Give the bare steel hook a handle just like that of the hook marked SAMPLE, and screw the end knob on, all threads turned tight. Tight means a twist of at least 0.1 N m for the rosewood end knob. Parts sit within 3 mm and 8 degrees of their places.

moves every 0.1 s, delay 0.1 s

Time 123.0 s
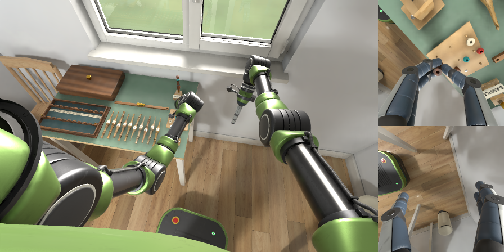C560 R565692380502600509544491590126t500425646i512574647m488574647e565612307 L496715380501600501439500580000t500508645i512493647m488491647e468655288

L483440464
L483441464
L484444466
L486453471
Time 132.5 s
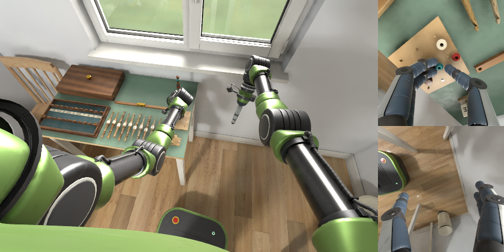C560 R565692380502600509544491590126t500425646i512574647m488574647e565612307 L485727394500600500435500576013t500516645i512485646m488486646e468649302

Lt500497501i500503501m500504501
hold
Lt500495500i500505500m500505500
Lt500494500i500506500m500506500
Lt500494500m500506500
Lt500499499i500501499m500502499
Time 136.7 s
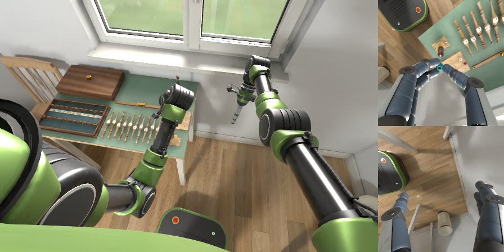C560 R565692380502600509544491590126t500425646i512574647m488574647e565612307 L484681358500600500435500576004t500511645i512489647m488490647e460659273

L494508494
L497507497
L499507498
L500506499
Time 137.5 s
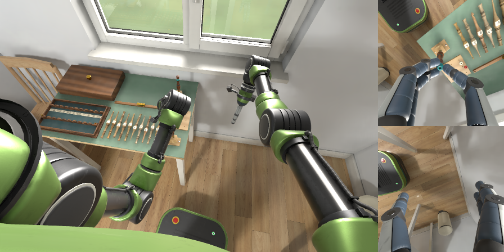C560 R565692380502600509544491590126t500425646i512574647m488574647e565612307 L482686356500600500435500576005t500512646i512490647m488490647e458660269

hold
L501504499
L501509499
L501512499
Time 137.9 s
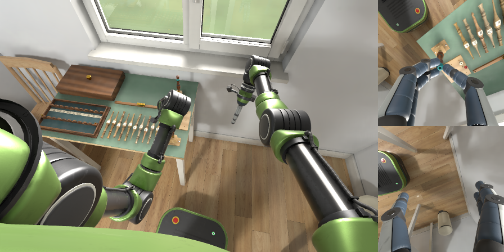C560 R565692380502600509544491590126t500425646i512574647m488574647e565612307 L482687356500600500435500576005t500512646i512490647m488490647e458660269

L501510499
L501507499
Li500501500m500502499
Lt500499500m500501500
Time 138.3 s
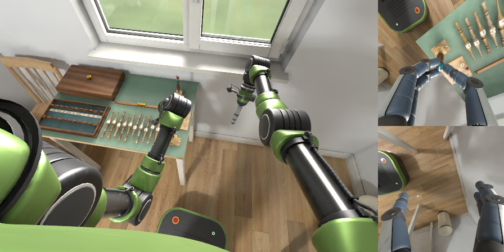C560 R565692380502600509544491590126t500425646i512574647m488574647e565612307 L482690356500600500435500576005t500512646i512490647m488490647e458660268

Lt500501500i500499500m500499500
Lt500503500i500498500m500498500
Lt500504500i500496500m500496500
Lt500505500i500495500m500495500
Lt500508500i500491500m500490500
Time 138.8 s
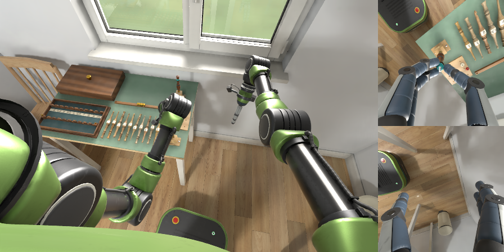C560 R565692380502600509544491590126t500425646i512574647m488574647e565612307 L482690356500600500435500576008t500514646i512488647m488489647e458660268

hold
hold
hold
hold
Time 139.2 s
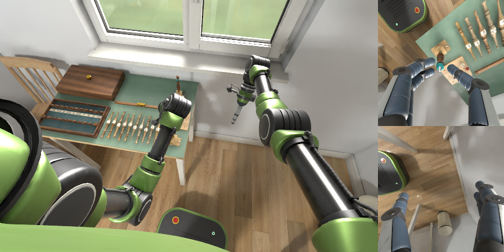C560 R565692380502600509544491590126t500425646i512574647m488574647e565612307 L482690356500600500435500576025t500522646i512480647m488480647e458660268

hold
L500493499
L500485499
L501477502
L502475507t500496500i500504500m500504500
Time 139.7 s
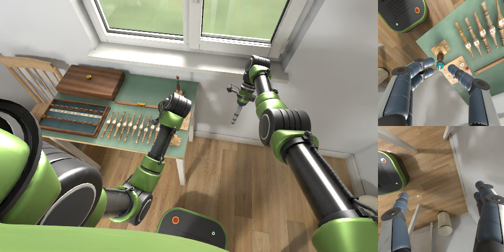C560 R565692380502600509544491590126t500425646i512574647m488574647e565612307 L482690356500600500435500576026t500522646i512479647m488479647e458660268

L506483519t500496498i500503499m500503499
L509495531t500496500i500504500m500504500
L513511542t500497499i500502499m500502499
L515524548t500497499i500502499m500502499
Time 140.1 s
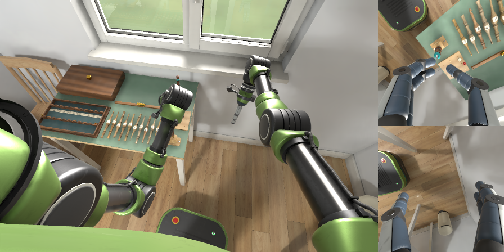C560 R565692380502600509544491590126t500425646i512574647m488574647e565612307 L484683361500600500435500576020t500519645i512482646m488482646e461659275

L515535548t500500501i500501500m500501500
L514541546t500501501
L513545544
L513546542
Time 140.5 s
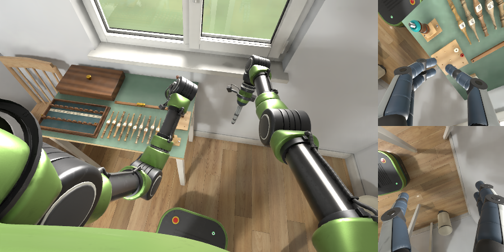C560 R565692380502600509544491590126t500425646i512574647m488574647e565612307 L488693377500600499435501576017t500518646i512483646m488483646e466656286

L512543539
L511539534
L508532525
L505526516
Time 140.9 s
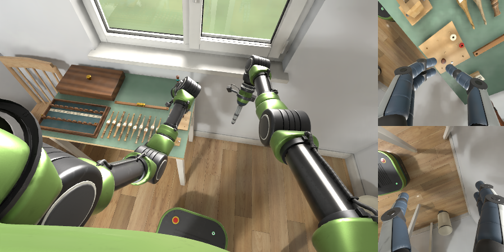C560 R565692380502600509544491590126t500425646i512574647m488574647e565612307 L492706389500600499435500576017t500518646i512483646m488483646e470651298

L503518508
L501512503
L501507500
L500504499
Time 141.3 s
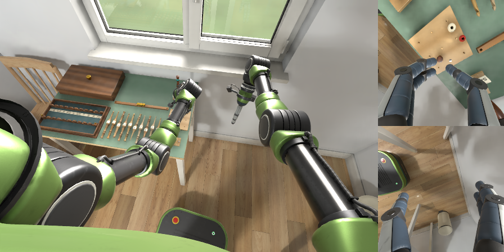C560 R565692380502600509544491590126t500425646i512574647m488574647e565612307 L494715395500600500435500576017t500518646i512483646m488483646e472648302

L500502499
L500501499
hold
hold
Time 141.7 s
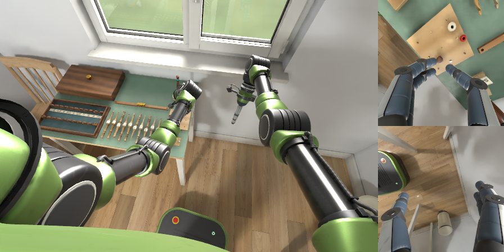C560 R565692380502600509544491590126t500425646i512574647m488574647e565612307 L494716395500600500435500576017t500518646i512483646m488483646e472648302

hold
L500506499
L500513499
L500520498
L500522498
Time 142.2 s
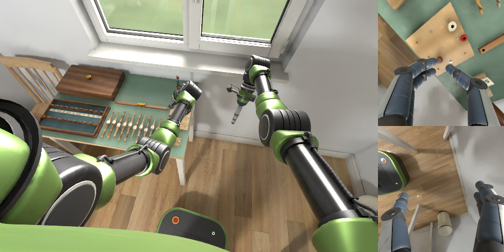C560 R565692380502600509544491590126t500425646i512574647m488574647e565612307 L494718395500600500435500576017t500518646i512483646m488483646e472647303

L500519498
L500513499
L500507499
L500503499t500495500i500504500m500504500
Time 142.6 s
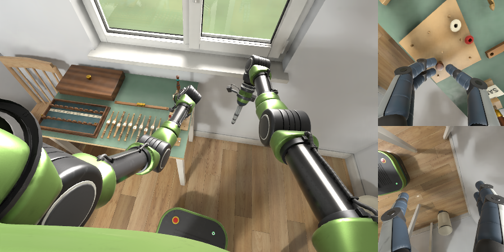C560 R565692380502600509544491590126t500425646i512574647m488574647e565612307 L494724395500600500435500576017t500518646i512483646m488483646e473647304

Lt500494500
L500500499t500494500i500505500m500505500
Lt500494500i500505500m500505500
Lt500499499i500502500m500500499
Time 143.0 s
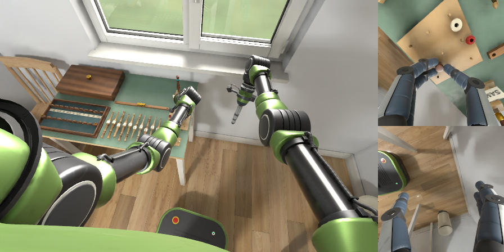C560 R565692380502600509544491590126t500425646i512574647m488574647e565612307 L494726395500600500435500576010t500514646i512486646m488486647e473646304

Lt500496498i500502499m500502499
Lt500494497i500504498m500504498
hold
hold
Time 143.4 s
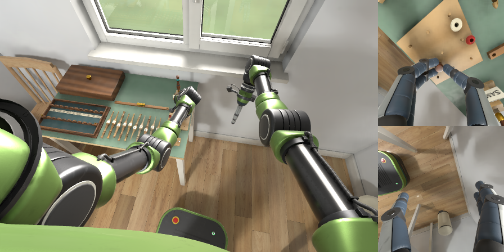C560 R565692380502600509544491590126t500425646i512574647m488574647e565612307 L494726395500600500435500576008t500512645i512488647m488487646e473646304

L500493499
L499487498
L498474494500499500500
L497464488500497500500
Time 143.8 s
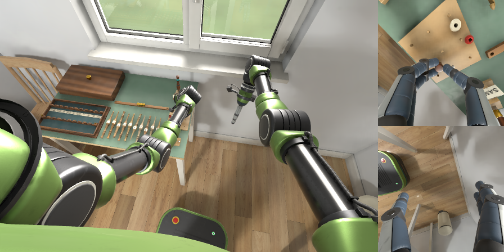C560 R565692380502600509544491590126t500425646i512574647m488574647e565612307 L494724395500600500435500576007t500512645i512488646m488487646e473647304

L493456476500493500500
L490452465500490500500
L487450456500488500500
L487449452499487500500
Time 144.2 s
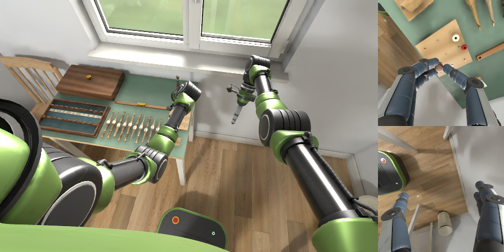C560 R565692380502600509544491590126t500425646i512574647m488574647e565612307 L492712389500600501431500572007t500512645i512488646m488487646e470651296

R500498497 L486449451499486500500
L487450451499486500500
L487453454499486501500
L489458459499488501500
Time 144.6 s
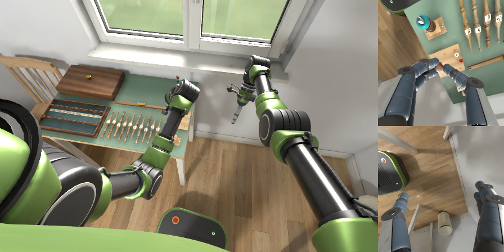C560 R565692380502600509544491590126t500425646i512574647m488574647e565612307 L487693372501600501420500560007t500512645i512488646m488487646e466656286

L491466467499490501500
L493475474499493500500
L495483482499495500500
L497488488
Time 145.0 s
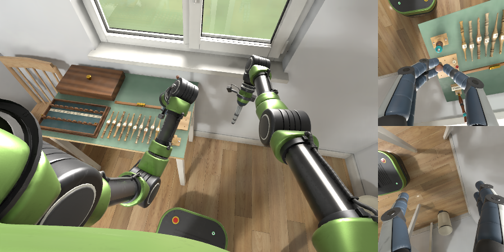C560 R565692380502600509544491590126t500425646i512574647m488574647e565612307 L484682362500600501414500551007t500512645i512488646m488487646e464658280

L498492493499498500500
L499494495
hold
L499497497500499501500
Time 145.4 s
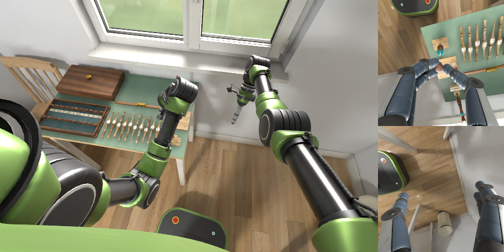C560 R565692380502600509544491590126t500425646i512574647m488574647e565612307 L483680360500600500413500549007t500512645i512488646m488487646e463658279

hold
hold
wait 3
R500498497
R500496497e501496501 L500500498e500497500
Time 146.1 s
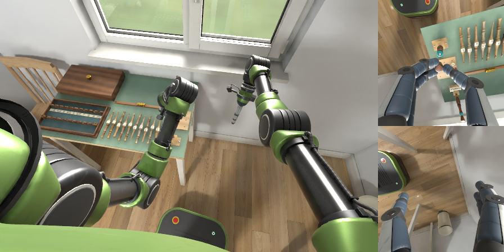C560 R565692380502600509544491590126t500425646i512574647m488574647e565612307 L483680359500600500412500548007t500512645i512488646m488487646e464658279

R500492497e501492501 Le499494499
R500488498e501486501 Le498490497
R500484498e501482502 L500500499e498486497
R500481498e501478502 Le498483496
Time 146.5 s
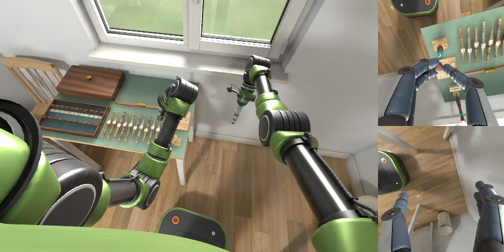C560 R565692380502600509544491590126t500425646i512574647m488574647e565613307 L483681359499600500412500548007t500512645i512488646m488487646e463658279

R500478498e501475502 Le497480495
R500475497e501474501 Le497478494
R500473497e501473501 Le497476494
R500472497e501473500 Le497475495
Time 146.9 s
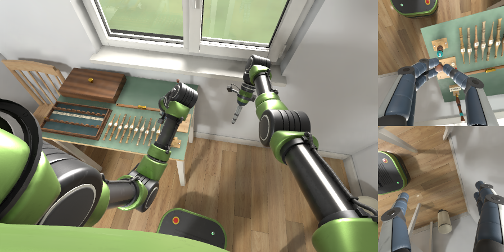C560 R565691380502600509544491590126t500425646i512574647m488574647e565613307 L483687359499600500412500548007t500512645i512488646m488487646e462659277

R500471497e501472501 Le498475495
R500471497e501472501 Le498474496
R500471497e501471501 Le498474496
R500472498e501470502 Le498474497
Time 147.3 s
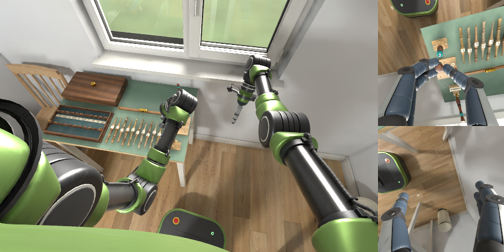C560 R565691380502600509544491589126t500425646i512574647m488574647e565613306 L483696359499600500412500548007t500512645i512488646m488487646e461659275

R500474498e501469502 Le499474497
R500477498e501467504 Le499474498
R500480497e501471503 Le499477499
R499483497e501476503 L500498499e500481500
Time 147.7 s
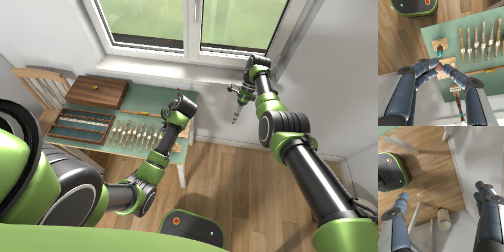C560 R565691380502600509544491589126t500425646i512574647m488574647e565612306 L483703359499600500412500548007t500512645i512488646m488487646e461658273

R500486498e501483502 Le500486500
R500490498e501487501
R500494498e501491501 Li500505498
Re501494501
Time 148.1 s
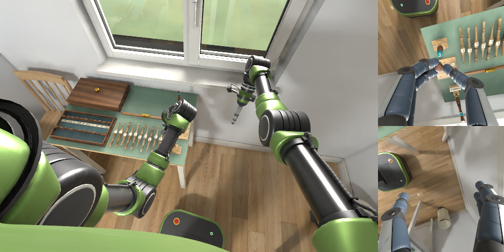C560 R565692380502600509544491590126t500425646i512574647m488574647e565613307 L483710359499600500412500548007t500512645i512488646m488487646e460659273

hold
hold
L499501495500500499500
L497504492
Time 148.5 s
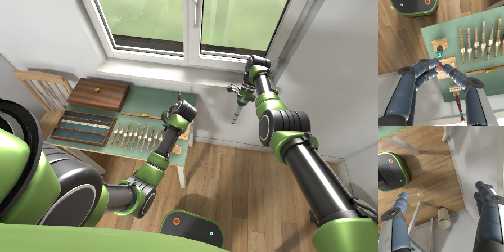C560 R565692380502600509544491590126t500425646i512574647m488574647e565612307 L483710359499600500412500548007t500512645i512488646m488487646e460659273

L496507490
L495508491
L497508493
L498507496
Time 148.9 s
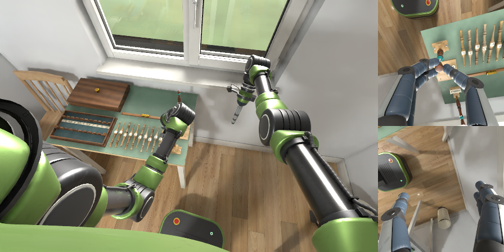C560 R565692380502600509544491590126t500425646i512574647m488574647e565612307 L482712357500600500412500548007t500512645i512488646m488487646e459660270

L500506498
L500505499
L500504499
hold
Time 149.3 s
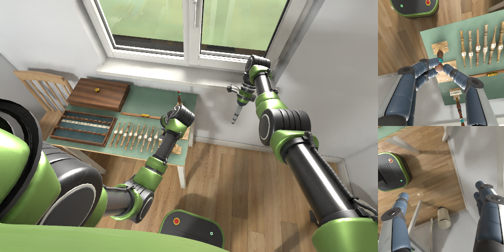C560 R565692380502600509544491590126t500425646i512574647m488574647e565612307 L482714356500600500412500548007t500512645i512488646m488487646e459660270

hold
hold
hold
hold
